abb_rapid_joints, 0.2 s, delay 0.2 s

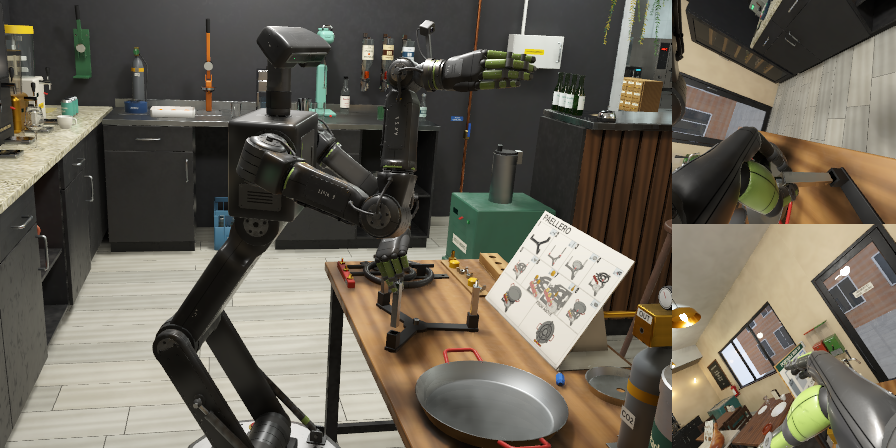R joints 72 18 -10 112 -8 -90 83, 570 -287 667, 96 24 -13, 27 -90 34, 96, tips 15 -12 123, 21 106 124, 4 106 125, -13 107 122, -28 104 102. L joints 55 -1 -71 96 55 -66 -32, 365 -206 161, 33 -14 -93, 34 94 -2, 6, tips 15 -27 124, 17 -52 125, 7 -45 63, -10 -43 56, -22 -42 51. Torso joints 458. Base. Camera 441 -1658 734, -15 95 -28, 99 17 5
T_ROB_R: MoveAbsJ [72.1,18.2,-9.7,112.0,-7.6,-90.4,83.4], vmax, fine, tool0;
T_ROB_R: g_MoveTo 96.0;
T_ROB_R: Set_thumb [14.9,-12.0,123.1];
T_ROB_R: Set_index [21.1,105.7,124.2];
T_ROB_R: Set_middle [3.9,106.3,125.3];
T_ROB_R: Set_ring [-12.6,106.7,121.6];
T_ROB_R: Set_little [-28.1,104.4,102.2];
T_ROB_L: MoveAbsJ [55.3,-1.1,-71.2,95.7,55.3,-66.1,-32.2], vmax, fine, tool0;
T_ROB_L: g_MoveTo 6.1;
T_ROB_L: Set_thumb [15.3,-27.4,124.0];
T_ROB_L: Set_index [16.5,-52.1,125.4];
T_ROB_L: Set_middle [6.5,-44.9,62.5];
T_ROB_L: Set_ring [-10.2,-43.1,56.1];
T_ROB_L: Set_little [-21.9,-41.7,51.2];
Set_torso [457.8];
Set_base [0.0,0.0,0.0];

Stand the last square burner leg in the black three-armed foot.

T_ROB_R: MoveAbsJ [72.4,18.2,-9.7,111.8,-7.5,-90.5,83.3], vmax, fine, tool0;
T_ROB_L: MoveAbsJ [57.1,-2.3,-75.0,94.7,51.9,-65.1,-25.5], vmax, fine, tool0;
T_ROB_L: g_MoveTo 0.0;
T_ROB_L: Set_thumb [19.5,-55.4,113.9];
T_ROB_L: Set_index [22.6,-24.9,111.3];
T_ROB_L: Set_middle [6.6,-44.9,62.4];
T_ROB_L: Set_ring [-10.6,-42.6,55.6];
T_ROB_L: Set_little [-21.2,-40.9,51.4];
Set_torso [456.4];
Set_base [0.0,-0.1,0.0];
